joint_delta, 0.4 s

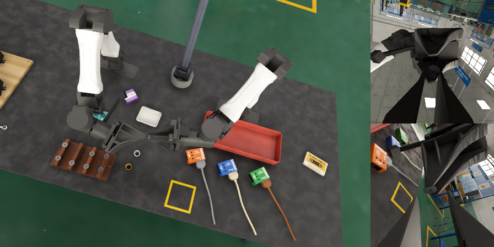R joints 16 18 120 -32 20 87, 394 -23 184, 6 99 -10, 23 8 97, 40. L joints 24 0 134 -40 40 0, 388 8 184, 27 -96 -5, 96 27 -6, 18. Camera 643 97 893, -44 0 -90, -33 93 15

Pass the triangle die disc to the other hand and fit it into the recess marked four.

R371473482590458431500 L529530446528521500496
